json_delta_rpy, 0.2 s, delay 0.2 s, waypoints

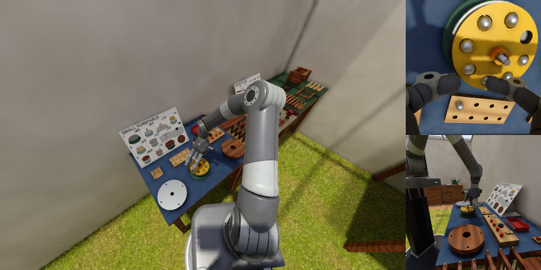R 523 128 884, -16 14 -98, -74 64 21, 30, tips 0 -28 158, 30 112 167, 0 25 160, -30 112 167. Base. Camera 18 150 1703, 66 -6 -75, -9 -100 0

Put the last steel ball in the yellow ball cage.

{"arm": {"position": {"x": 47.8, "y": 43.5, "z": -7.9}, "rotation": {"roll": 0.0, "pitch": 0.1, "yaw": 0.5}, "grip": 0.20, "thumb": {"thumb_x": 0.0, "thumb_y": -0.7, "thumb_z": 0.1}, "index": {"index_x": 0.0, "index_y": 12.0, "index_z": -10.0}, "middle": {"middle_x": 0.0, "middle_y": 0.7, "middle_z": -0.1}, "ring": {"ring_x": 0.0, "ring_y": 12.3, "ring_z": -10.2}}, "base": {"forward": 0.2, "left": 0.0, "turn_left": 0.0}}
